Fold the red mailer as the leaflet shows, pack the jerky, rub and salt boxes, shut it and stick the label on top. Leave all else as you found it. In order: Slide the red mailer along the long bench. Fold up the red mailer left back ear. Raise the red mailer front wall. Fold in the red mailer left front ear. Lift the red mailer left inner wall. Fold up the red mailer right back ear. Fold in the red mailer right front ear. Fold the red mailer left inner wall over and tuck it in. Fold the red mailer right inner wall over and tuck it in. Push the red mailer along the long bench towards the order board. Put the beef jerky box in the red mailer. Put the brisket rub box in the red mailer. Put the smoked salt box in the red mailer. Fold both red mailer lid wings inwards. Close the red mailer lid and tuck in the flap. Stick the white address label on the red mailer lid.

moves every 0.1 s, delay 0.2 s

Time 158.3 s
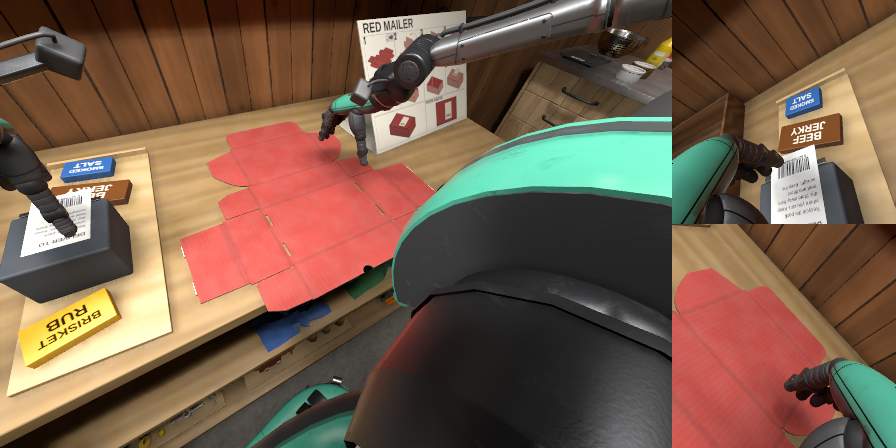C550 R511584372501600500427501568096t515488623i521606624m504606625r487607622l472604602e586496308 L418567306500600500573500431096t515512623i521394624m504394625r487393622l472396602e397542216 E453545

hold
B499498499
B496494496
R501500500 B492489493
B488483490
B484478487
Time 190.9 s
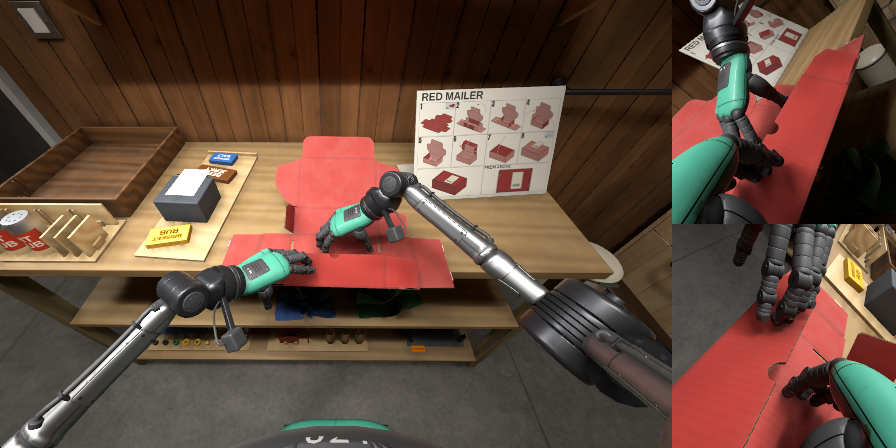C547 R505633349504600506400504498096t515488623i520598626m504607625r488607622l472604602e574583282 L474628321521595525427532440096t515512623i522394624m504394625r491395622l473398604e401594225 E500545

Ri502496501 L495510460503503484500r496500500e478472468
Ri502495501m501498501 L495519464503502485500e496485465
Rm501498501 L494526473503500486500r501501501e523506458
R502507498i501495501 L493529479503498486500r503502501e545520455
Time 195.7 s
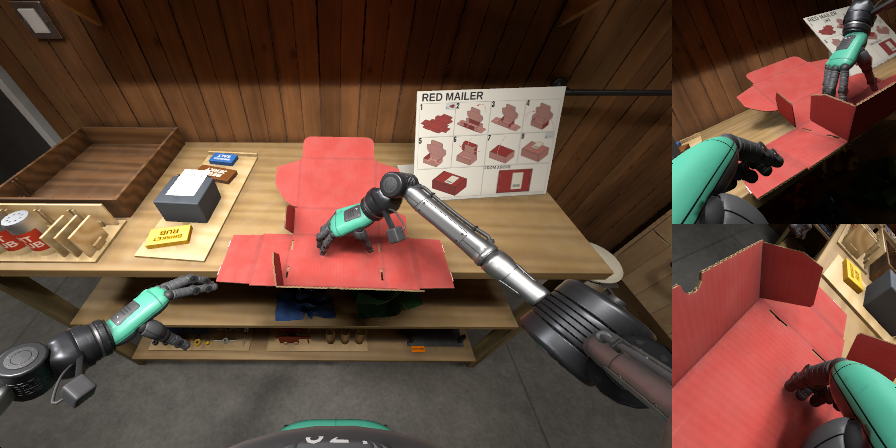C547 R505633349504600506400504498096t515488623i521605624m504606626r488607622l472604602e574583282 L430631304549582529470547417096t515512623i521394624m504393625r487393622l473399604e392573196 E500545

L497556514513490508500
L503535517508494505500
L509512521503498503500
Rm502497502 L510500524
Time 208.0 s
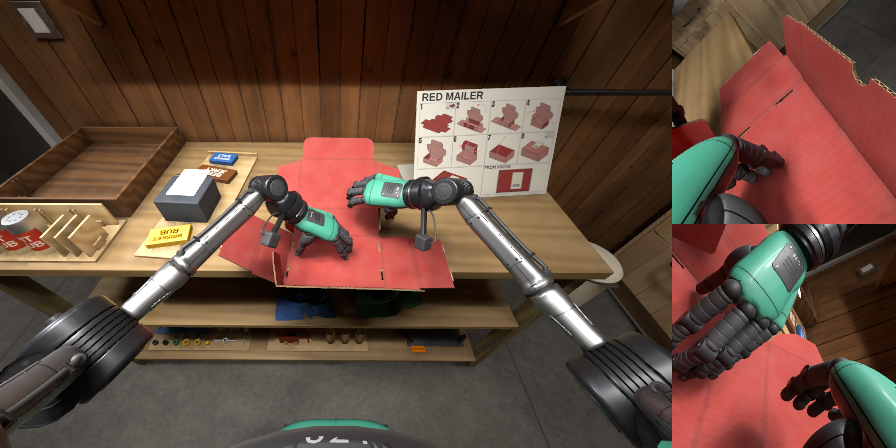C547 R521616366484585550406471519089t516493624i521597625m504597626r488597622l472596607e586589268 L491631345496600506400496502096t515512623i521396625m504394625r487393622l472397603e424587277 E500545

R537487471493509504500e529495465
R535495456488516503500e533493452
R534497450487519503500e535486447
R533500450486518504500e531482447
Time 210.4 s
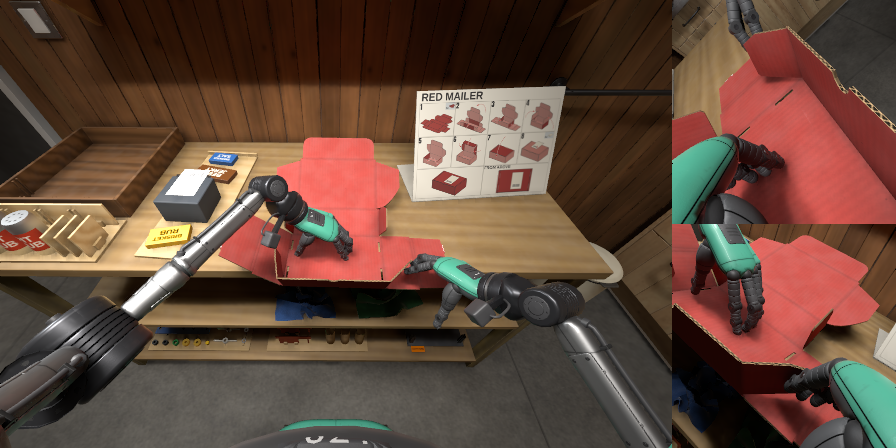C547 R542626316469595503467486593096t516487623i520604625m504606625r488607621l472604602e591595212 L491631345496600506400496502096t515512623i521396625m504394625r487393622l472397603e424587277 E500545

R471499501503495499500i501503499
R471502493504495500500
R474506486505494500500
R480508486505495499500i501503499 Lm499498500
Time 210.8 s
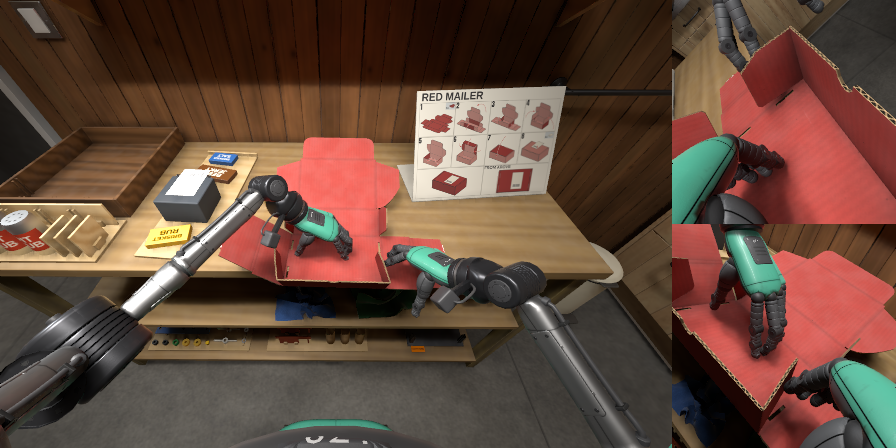C547 R531624319472596504459485590096t515487623i520604625m504607625r488607621l472604602e588599221 L491631345497600506400496502096t515512623i521396625m504394626r487393622l472397603e424587277 E500545

R490505492
hold
Ri501500500 Lm499498501
hold
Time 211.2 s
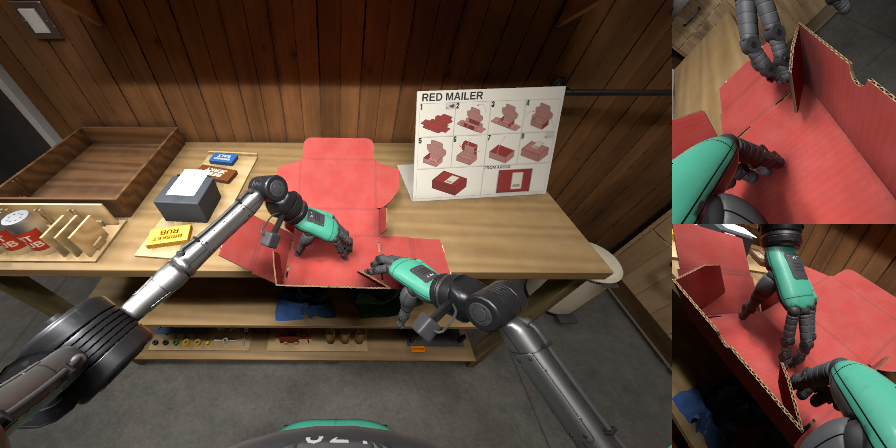C547 R524626314473596508454480587096t516487623i521608623m504607625r488607621l472604602e586599217 L491631345496600506400496502096t515512623i521396625m504393625r487393622l472397603e424587277 E500545

R508499505498501501500t500495498i501506497m500505498r500505498l500505497e500501502
R525494516495504501500t499489494i501510493m500510494r500509495l500508494
R539487520494506501500t502485492i501516488m500514491r500510494l500513490
R544479510495505501500t500484489i500517486m500513490r500517488l498514487
R534475507494504502500t498487490i499513489m500513490r500513490
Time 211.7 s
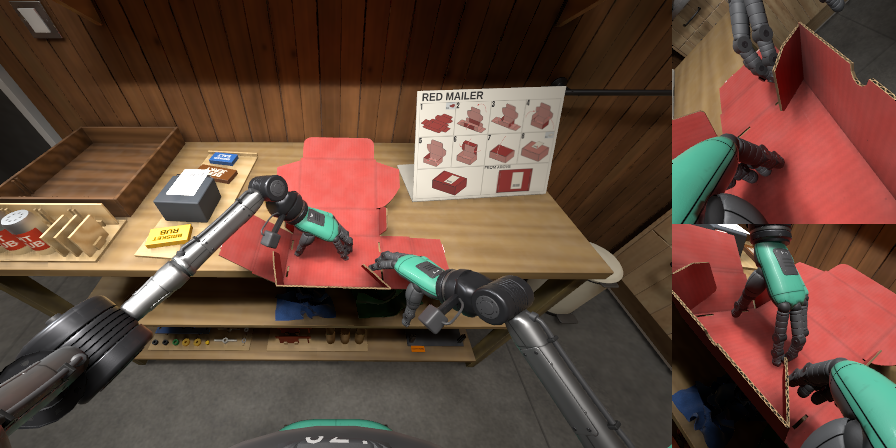C547 R529625317472596505457483589096t516483621i522612621m504611623r488611619l472609599e587599219 L491631345496600506400496502096t515512623i521396625m504393625r487393622l472397603e424587277 E500545

R508473524488504507500t499492492m500510492
R487474543482505511500t499495495r500506495l499504495
R480476551479506512500i500501500
R479477551478506512500
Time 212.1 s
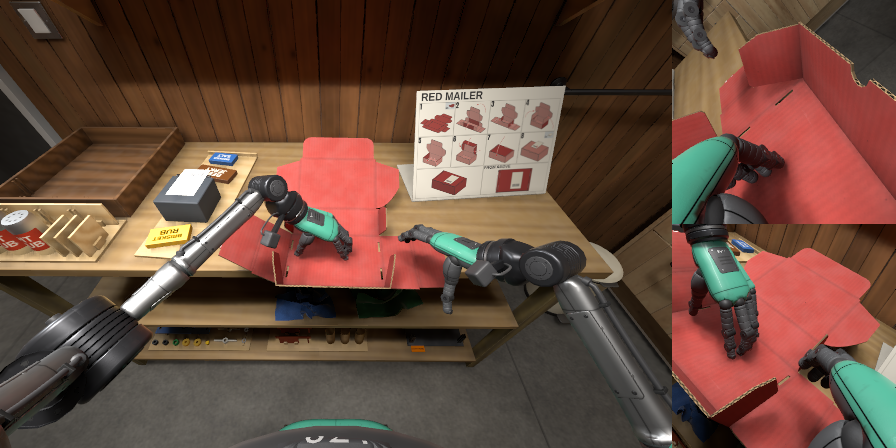C547 R540615323467594496464491593096t515466609i521629607m504627611r487627608l470622587e592597229 L491631345496600506400496502096t515512623i521396625m503394625r487393622l472397603e424587277 E500545

R480477550478508513500t500500499e471489568
R481481550478510513500
R483490548478511513500
R485501546477512512500
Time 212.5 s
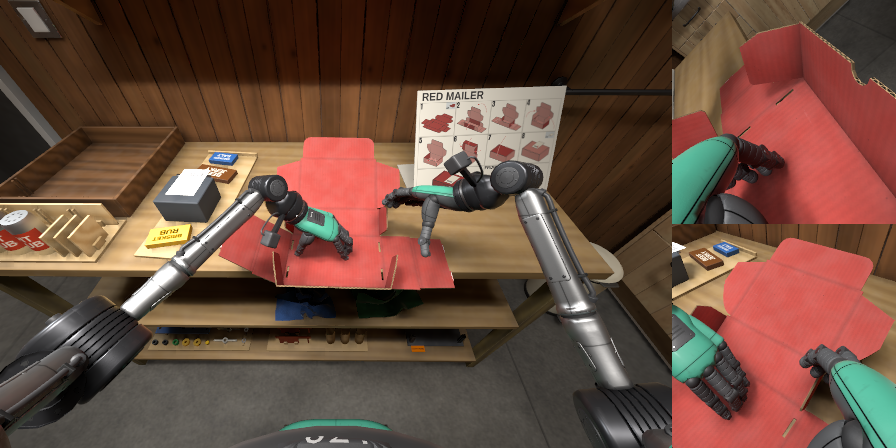C547 R531604343448580470473518595096t515463607i521630607m504630608r487631605l470624585e583595260 L491631345496600506400496502096t515512623i521396625m504393625r487393622l472397603e424587276 E500545

R490514542477514512500
R493521529482513510500
R496519505491508505500
R499513487
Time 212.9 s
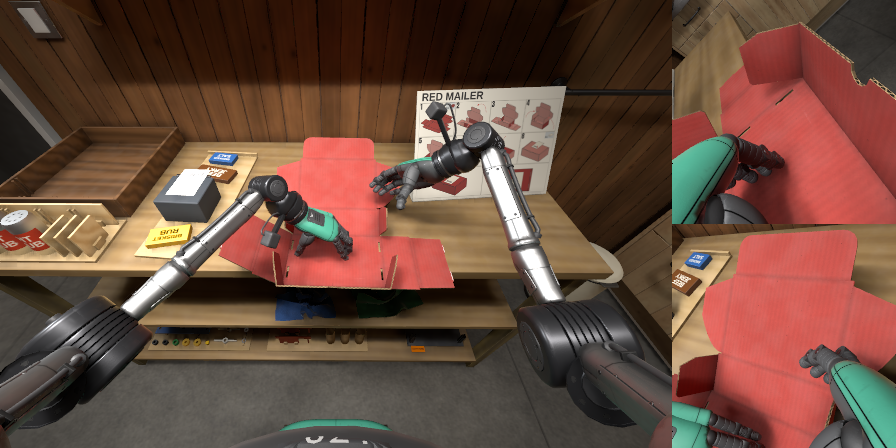C547 R523603362429555456483547587096t515464606i521630607m504630608r487631605l470624585e571585281 L491631345496600506400496502096t515512623i521396625m504393625r487393622l472397603e424587277 E500545

R500508483 Lm499499500
R501507484504500500500
R502507481512498502500
R502507477518496503500
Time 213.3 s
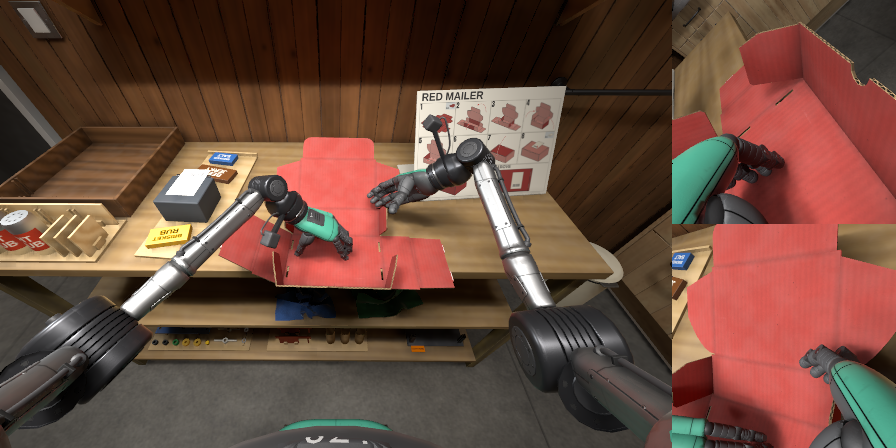C547 R521608359424549457487553584096t515464606i521630607m504630608r487631605l470624585e570589277 L491631345496600506400496502096t515512623i521396625m504393625r487393622l472397603e424587277 E500545

R502507474519495504500 Lm499499502
R503508474517494504500r499499500
R504509475515493504500r499498501
R504511476515492505500
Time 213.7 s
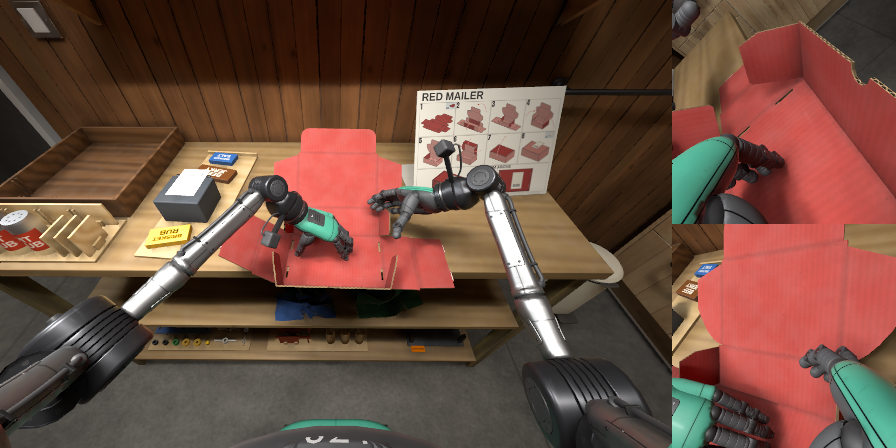C547 R522611350424555466481531593096t515464606i521630607m504630608r488632604l470624585e573598263 L491631345496600506400496502096t515512623i521396625m504393624r487393622l472397603e424587277 E500545

R504515478515492506500r498497502
R504518479516493506500
R504520480517494506500
R503520484517495507500r497497503
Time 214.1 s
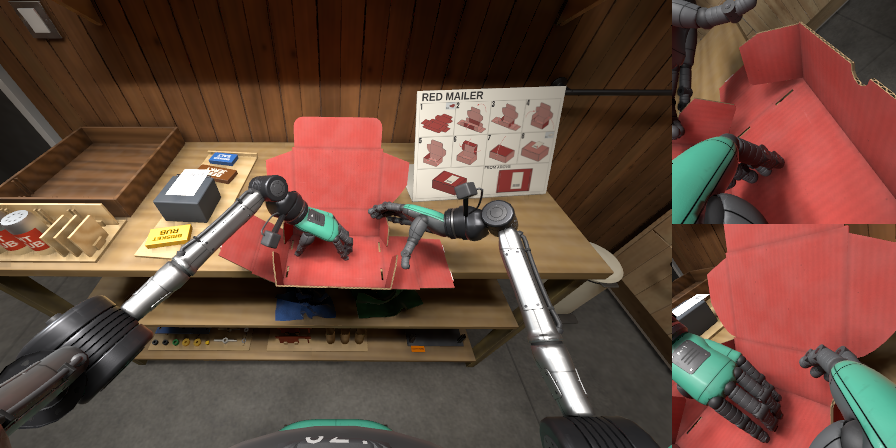C547 R523614339423558472469506595096t515464606i521630607m504630608r489632603l470624585e575602249 L491631345496600506400496502096t515512623i521396625m504394625r487393622l472397603e424587277 E500545

R501518493515498507500r497497503
R500515499513500506500e495502489
R499514502512501505500r497497502e499501492
R498513502510503505500e497501491
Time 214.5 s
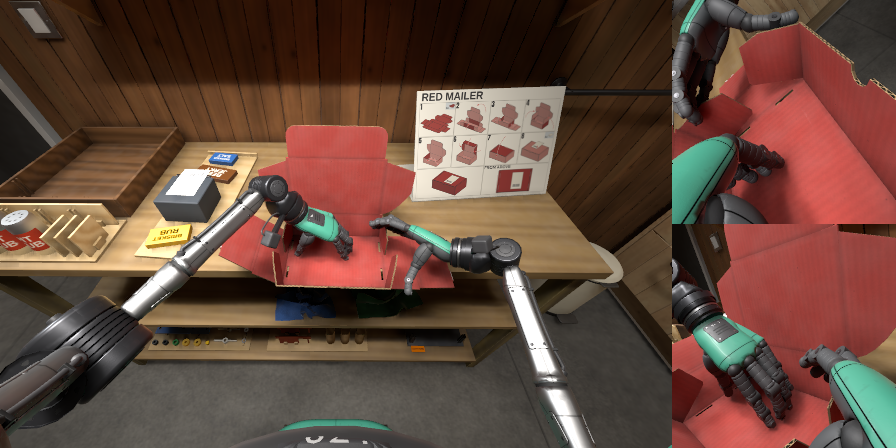C547 R524621333419556482464478591096t515464606i521630607m504630608r488631604l470624585e571605238 L491631345496600506400496502096t515512623i521396625m504394625r487393622l472397603e424587277 E500545

R494509502506508503500r497497502e497502486
R491506502501512501500e500501480
R490505502499514501500e501500479
R491504501499512501500e501499482
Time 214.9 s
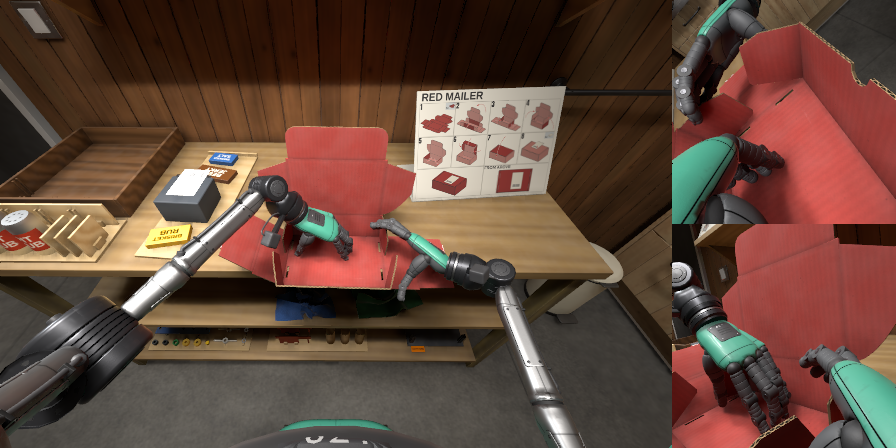C547 R523625334416553496471461587096t515464606i521630607m504630608r488631604l470624585e571606233 L491631345496600506400496502096t515512623i521396625m504394625r487393622l472397603e424587277 E500545

hold
R498504502499502500500r497497503
R498504502t502500501
hold
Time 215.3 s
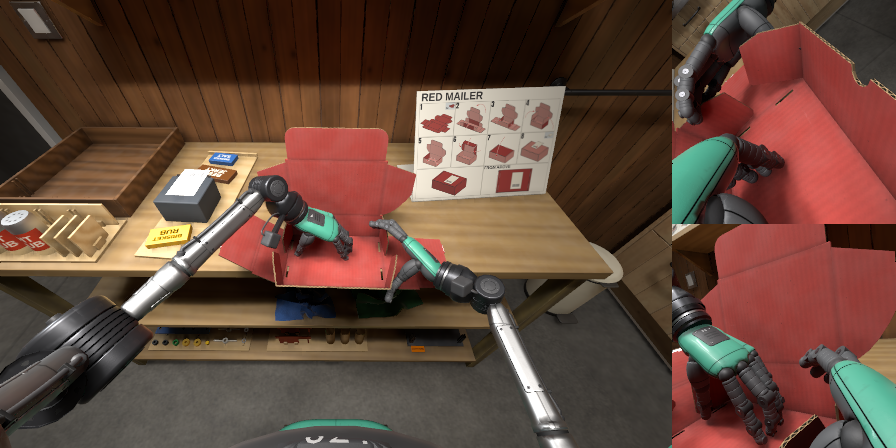C547 R520625334416553509485460590096t513464606i521630607m504630608r487631604l470624585e571606227 L491631345496600506400496502096t515512623i521396625m504394625r487393622l472397603e424587277 E500545

R498503502t502504505i500495505m500495504r499494505l501496505
R498501504497501501500t502505505i500494505r500494505l502495506
R498500505496501501500i500493505m500495504r500494505
R498499505495501500500t502505504i500494504m500495504r499494505l501497503 Lm500498501
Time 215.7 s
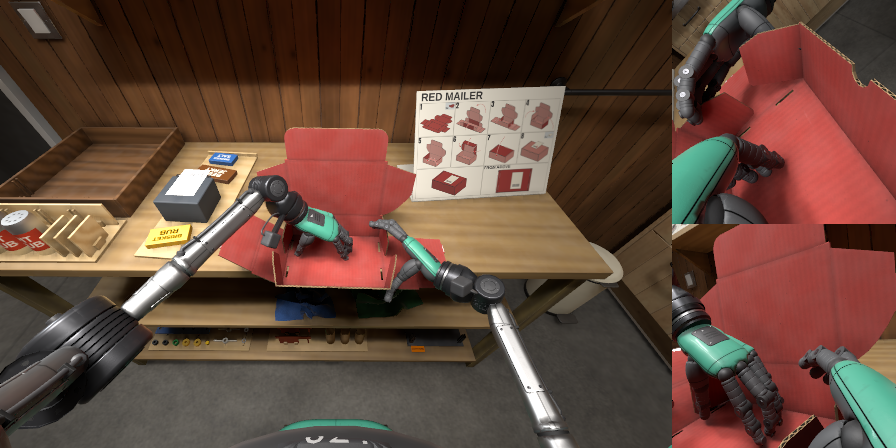C547 R520625334416553510485460590096t513465608i521628609m504628610r488629606l470622587e571606227 L491631345496600506400496502096t515512623i521396625m504394625r487393622l472397603e424587277 E500545

R498498506495502500500m500496504r498494505 Lm500497501
R498498506495502500500t504505504
R498498505495501500500t504505503
R499498506495501500500i500498501m500498500r497492505l500496503
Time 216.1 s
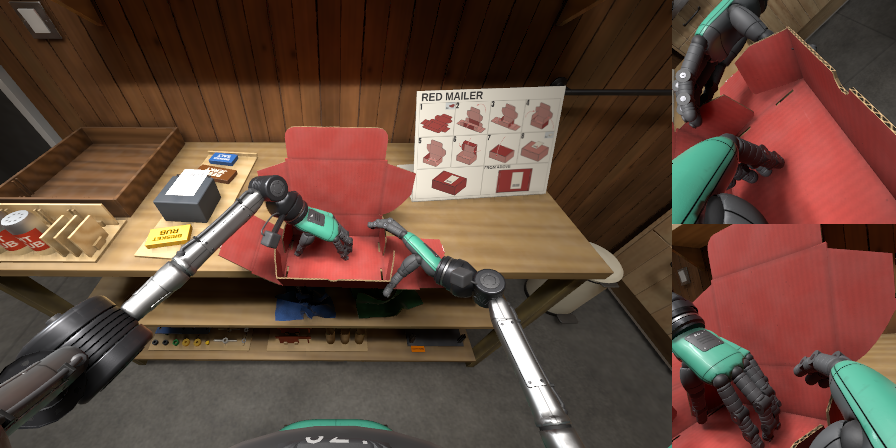C547 R520623336416554508486464592096t511468611i521621614m504622615r490625610l472618592e573605228 L491631345496600506400496502096t515512623i521396625m504394625r487393622l472397603e424587277 E500545

R499499506t504504502
Rt504505503i500497502m500498501r498492505l500496504
hold
hold
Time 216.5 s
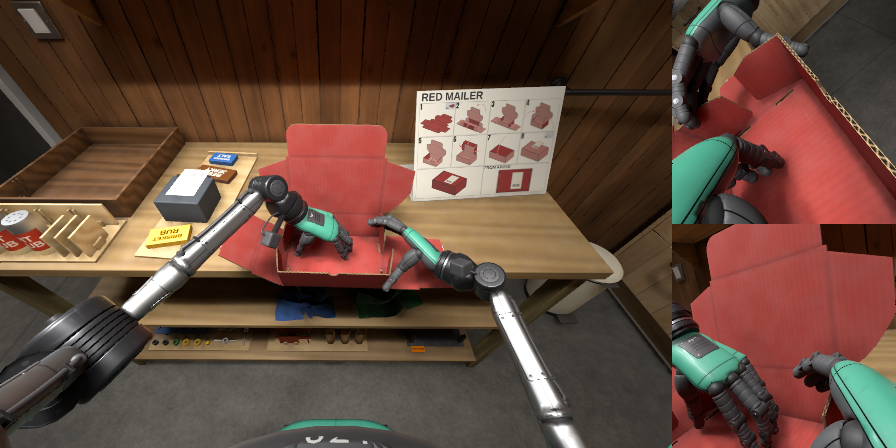C547 R520622337417555507486467593096t511470612i521619615m504620616r490621613l472614595e574605230 L491631345496600506400496502096t515512623i521396625m504394625r487393622l472397603e424587277 E500545

Rt504504503i500499501m500499501 Lm499497501
Rt503505502i500497501m500498501r497495503l500498502
Rt502505503i500497502m500497502r497494504l500497502
Rt502505502i500497502m500497502r497494504l500497502 Lm499498501
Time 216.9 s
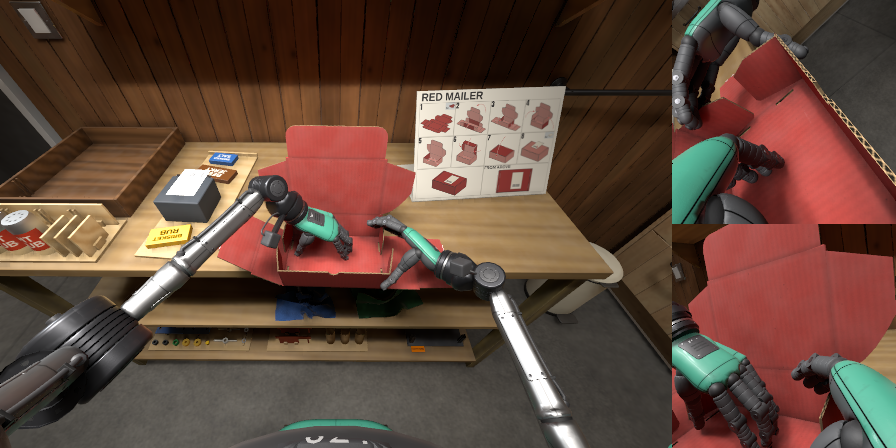C547 R520621337417555507487467593096t513474615i521617617m504619617r490619615l472613596e574605230 L491631345496600506400496502096t515512623i521396625m504393625r487393622l472397603e424587277 E500545

Rt501505503i500497502m500497502r497494503
Rt502507503i500496502m500497502r497494503l500498501
Rt501505502m500497501r497494503
Rt501502501i500499501r497494503l500498502 L498500500
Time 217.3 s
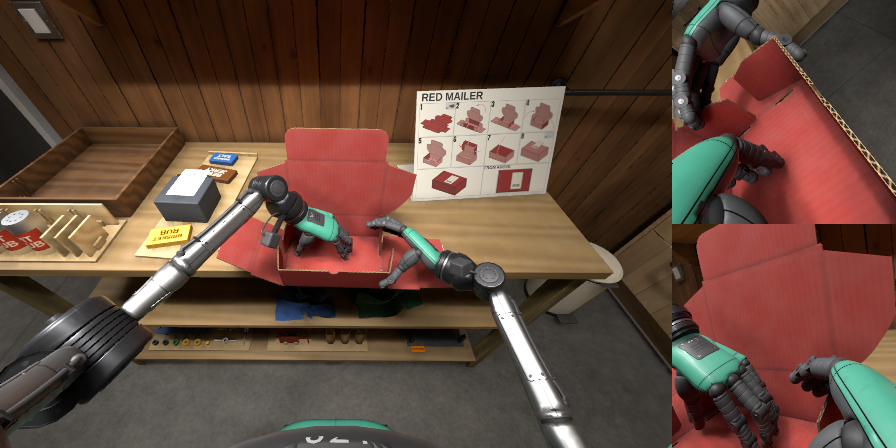C547 R520621337417555507487467593096t514478617i521613619m504615620r490616617l472609599e574605230 L491631345496600506400496502096t515512623i521396625m504393625r487393622l472397603e424587277 E500545

Rm500499501 L496480498
R500503502t501498500i500501500 L495460497m501499500
Rt500499500r497494503l500498501 L491450494m501502499
L488450491
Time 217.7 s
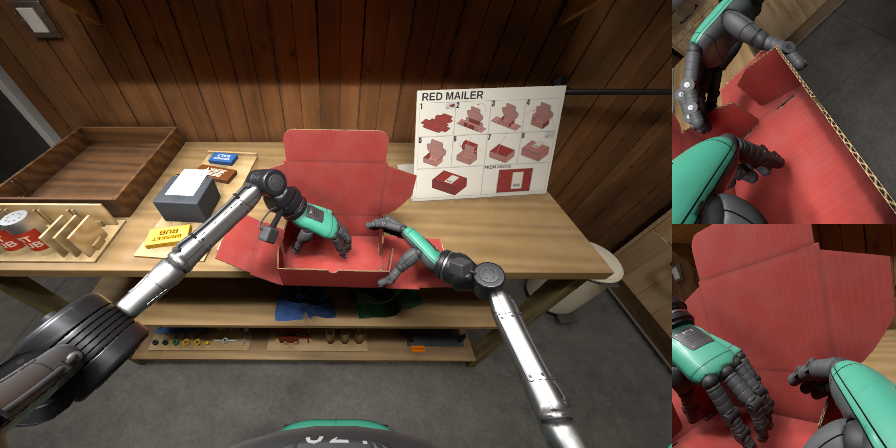C547 R520621337417555507487467594096t515480618i521612620m504613621r491613618l472607600e574605229 L490625344494600505400494502096t515512623i521396625m503391626r487393622l472397603e423586276 E500545

L488451490
L478460491500499497500
Rt501499500 L456478493501495492500
L439491493501491489500
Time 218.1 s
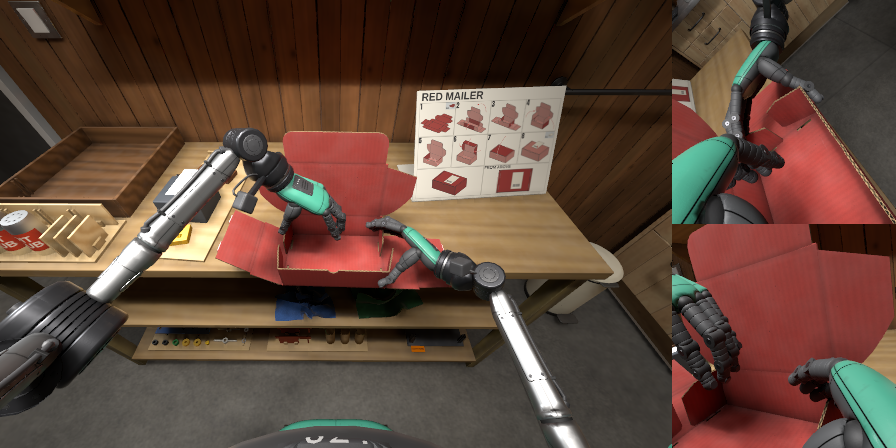C547 R520621337417555507487467594096t514479618i521612620m504613621r490611620l471606601e574605229 L485604340493600506400493502096t515512623i521396625m504393625r487393622l472397603e417581279 E500545

Rr497497501 L433495493502490488500
L434500494502490486500
L436509494501490484500
L436516493501490484500
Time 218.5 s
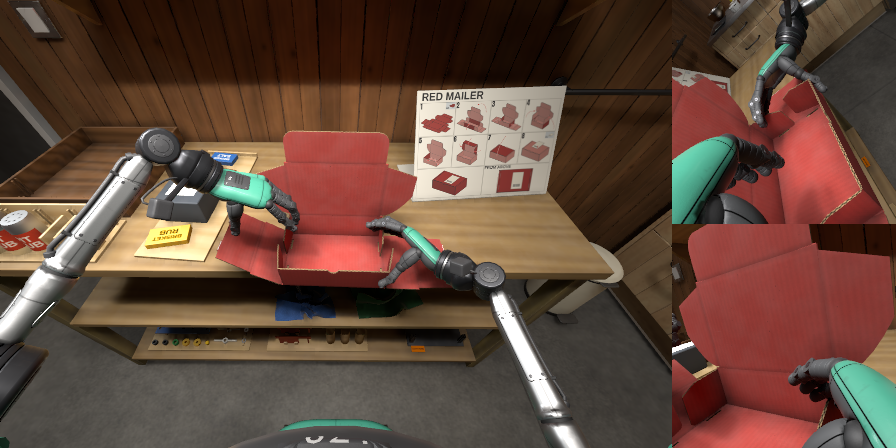C547 R520621337417555507487467594096t515477618i521612620m504613621r490611620l471606601e574605229 L460600337509599510401510489096t515512623i521396625m504393625r487393622l472397603e401582265 E500545

L436519493502490483500
L438523492502490482500
L440527492502490482500
L453536492502488484500
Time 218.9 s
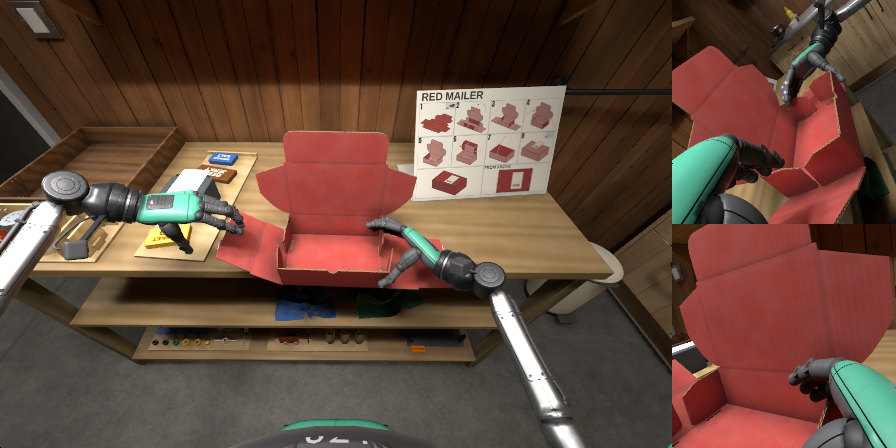C547 R520621337417555507487467594096t515477618i521612620m504613621r490611620l471606601e574605229 L434606334533593515410536476096t515512623i521396625m504393625r487393622l472397603e391583245 E500545

L476551491502486486500
L493550492502488490500
L499528495501493496500
L500508499
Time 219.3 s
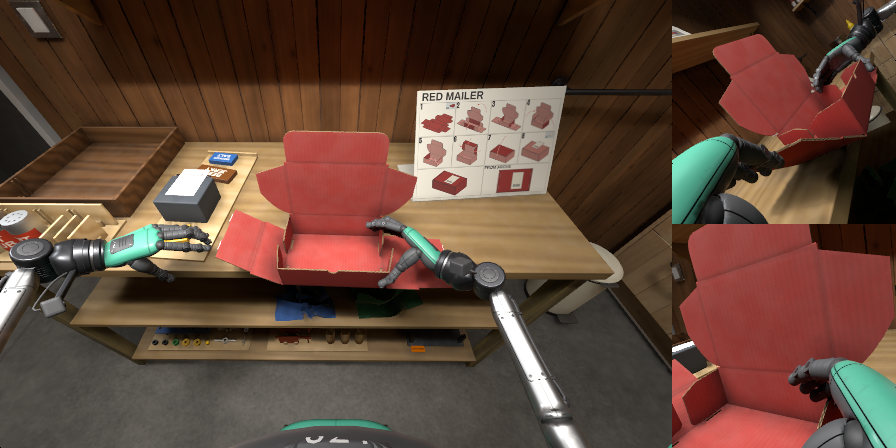C547 R520621337417555507487467594096t515477618i521612620m504613621r490611620l471606601e574605229 L419624330551582526427557463096t515512623i521396625m504393625r487393622l472397603e396589234 E500545

hold
L500500500500500500500
L507501503
L521504510
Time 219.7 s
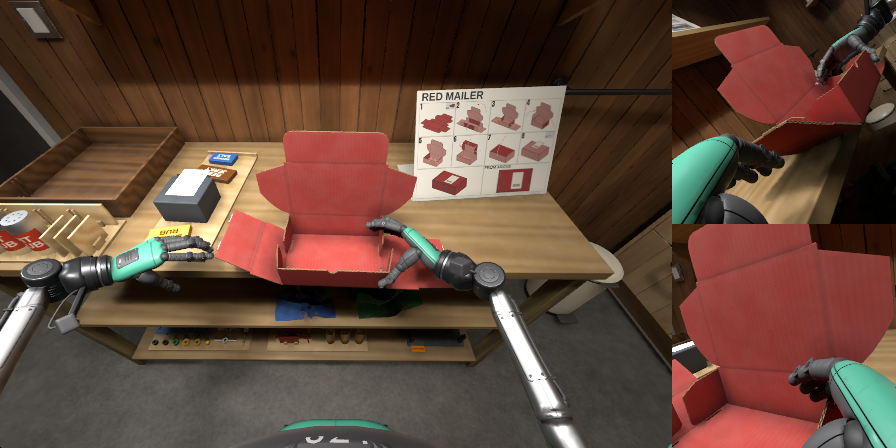C547 R520621337417555507487467594096t515477618i521612620m504613621r490611620l471606601e574605229 L419627330551581529429558460096t515512623i521396625m504393625r487393622l472397603e399592231 E500545

L528500513
L525490509500501500500
L520482504500503500500
L519480503500504500500
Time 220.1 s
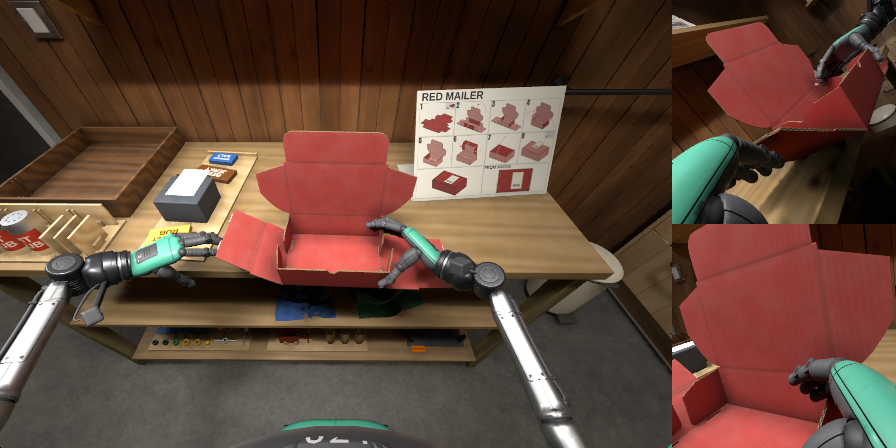C547 R520621337417555507487467594096t515477618i521612620m504613621r490611620l471606601e574605229 L427627333551581528429559460096t515512623i521396625m504393625r487393622l472397603e401594233 E500545

L519480503500504500500
L519481503500504500500
L524482503500505500500
R500503501498500500500 L534482503500506500500
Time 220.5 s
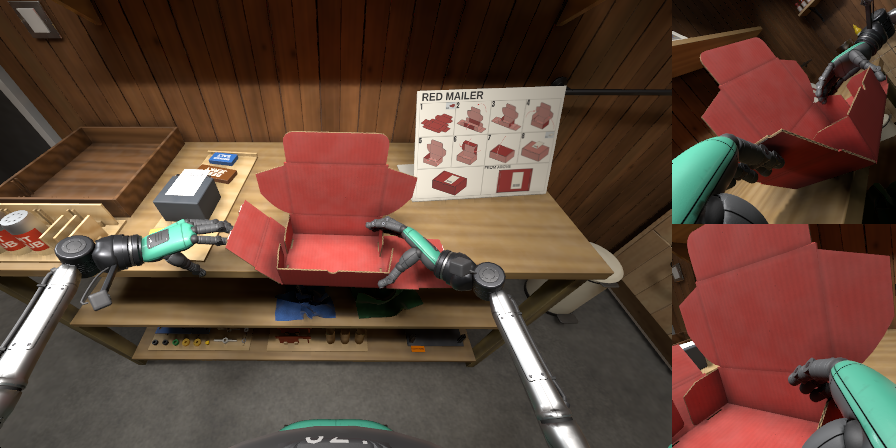C547 R520621337417555507487467594096t516477618i521612620m504613621r490611620l471606601e574605229 L436619334552581525427558464096t515512623i521396625m504394625r487393622l472397603e401594235 E500545

L542485503499506501500
L545490503499505501500
L537495502500504500500i500497499
L519498501
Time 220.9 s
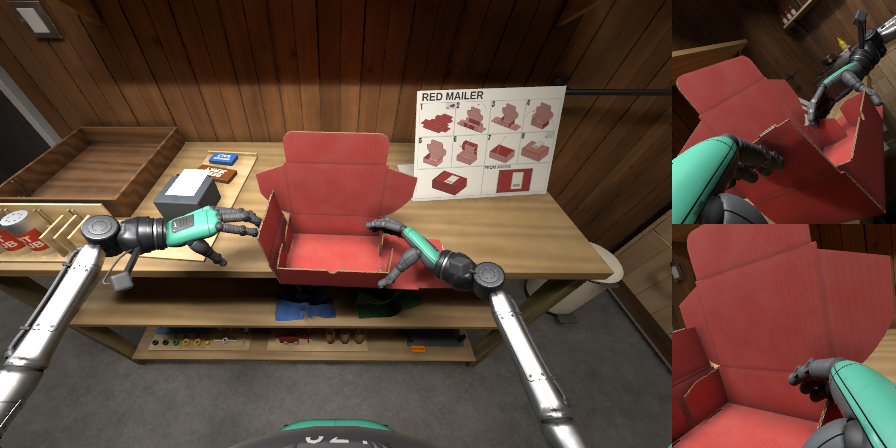C547 R520621337417555507487468594096t516477618i521612620m504613621r490611620l471606601e574605229 L451612335553582520423557470096t515512623i521396625m504394625r487393622l472397603e402594239 E500545

Li500496499
Li500496499
hold
L501500501t500498501i500501500m500502500r500502500l500502501
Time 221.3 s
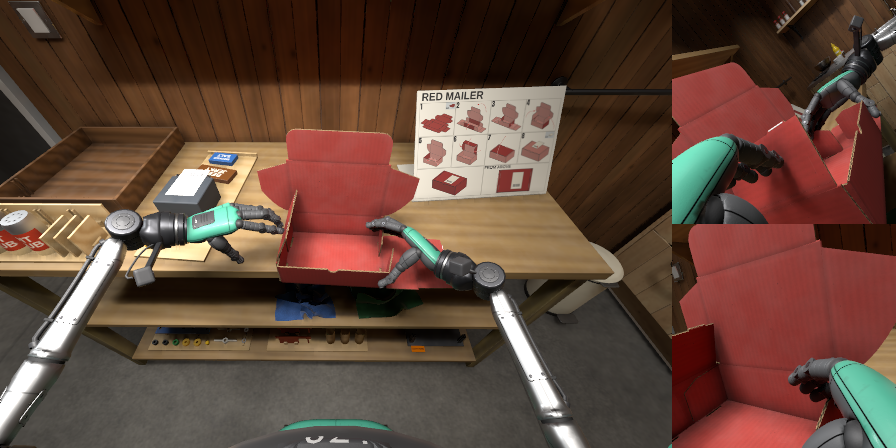C547 R520621337417555507487468594096t515477618i521612620m504613621r490611620l471606601e574605229 L458611336554582519423557473096t515512623i521395624m504394625r487393622l472397603e405595241 E500545

L509501503500502500500t500493501i500508501m500508500r500508500l500506503
L518502505500504500500t500488501i500514501m500512500r500512500l500510505
L522505506500507501500t500486501i500513500m500512500r500511500l500511504
L521507508499511502500i500512500m500512500r500511500l500505502
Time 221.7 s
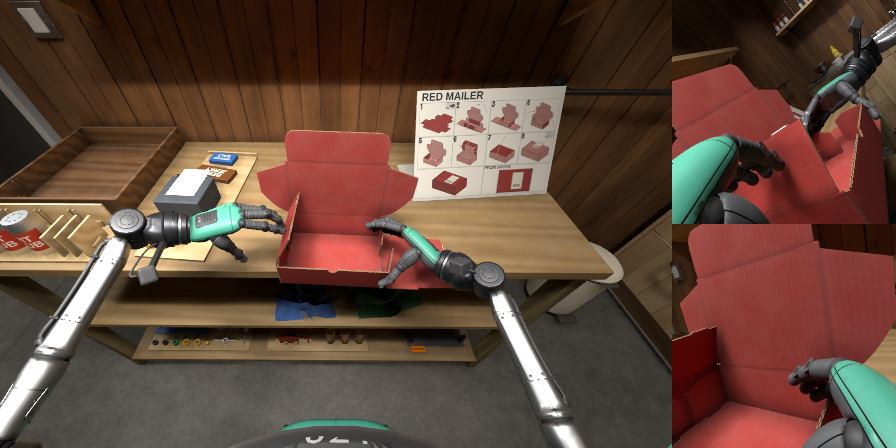C547 R520621337417555507487468594096t515477618i521612620m504613621r490611620l471606601e574605229 L461611336555582518422558474094t515509624i521401625m504398625r487399622l473403606e405595243 E500545

L520509509499514504500i500506500m500511500r500510500l500504501
L519511510499515506500t500497498i500506500m500505500r500504500l500503500
L518511511499516508500t500503499i500501500m500501500r500504500
L517510510500515510500t500492500i500507500m500502500
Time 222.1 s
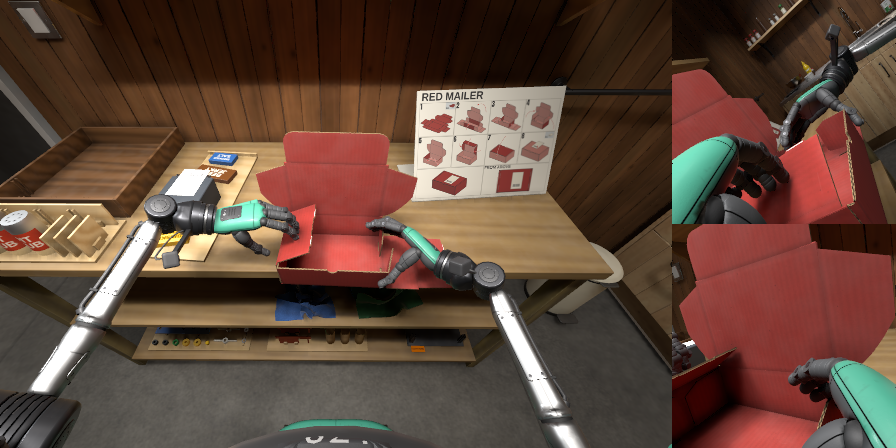C547 R520621337417555507487468594096t515477618i521612620m504613621r490611620l471606601e574605229 L470614339554584508417554488067t515496625i521414625m504413625r487413622l473411609e410594253 E500545

L511507507500510507500t501478499i500513500m500507500
L504503503t502465495i500519498m500511499
L501501501500500501500t500500499i500497500m500499500
Rl501499501 Li500492500m500496500
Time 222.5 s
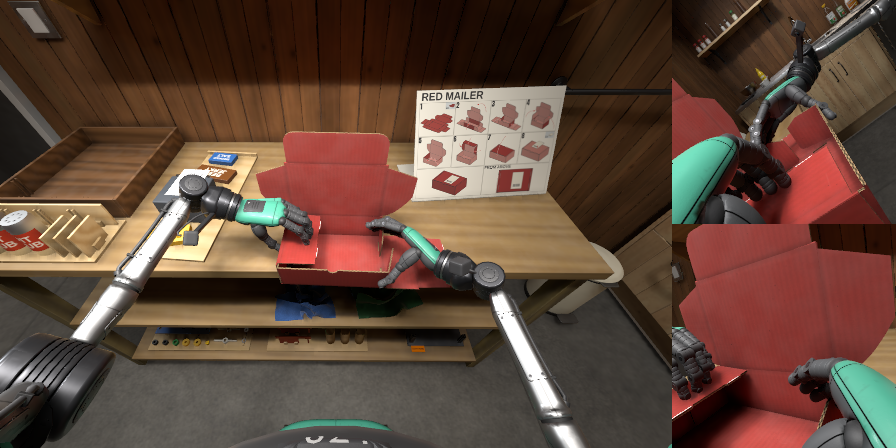C547 R520621337417555507487468594096t515477618i521612620m504613621r490611620l471606601e574605229 L475618342546589498411546504054t515488625i521421625m504418625r487415622l473413609e415590267 E500545

Lt500509500i500488500m500494501
L501502500500500504500t500499500i500501500m500501500r500503500l500504500
L501511500501500518500t500489500i500509500m500504500r500509500l500510500
L502520500501500532500r500510500
